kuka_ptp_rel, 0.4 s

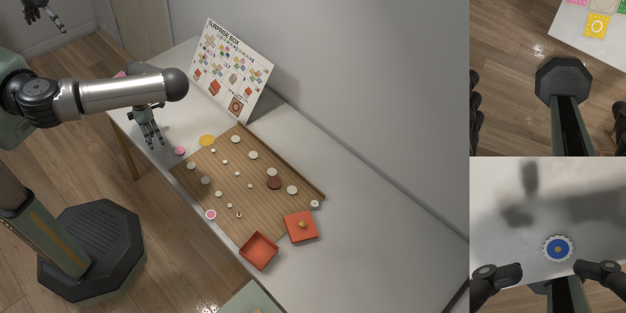R joints 85 48 -116 118 -65 -17 -82, 400 -236 55, 1 -1 -100, -52 -86 0, 45, tips 0 -32 129, 23 102 129, 0 30 131, -23 103 129. L joints 131 39 -108 118 -84 32 -105, 448 182 397, 0 0 -100, 0 -100 0, 126, tips 0 76 145, 23 -74 147, 0 -74 147, -23 -74 147. Torso joints 807. Base. Camera -297 -1006 1252, 51 26 -82, 47 -88 1

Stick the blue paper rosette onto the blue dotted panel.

R: PTP_REL {A1 -3.19, A2 1.19, A3 -1.14, A4 -1.19, A5 3.04, A6 -2.51, A7 -3.66}
R: GRIP(44.5)
L: PTP_REL {A1 0.06, A2 -0.02, A3 0.09, A4 0.16, A5 0.00, A6 0.04, A7 0.20}
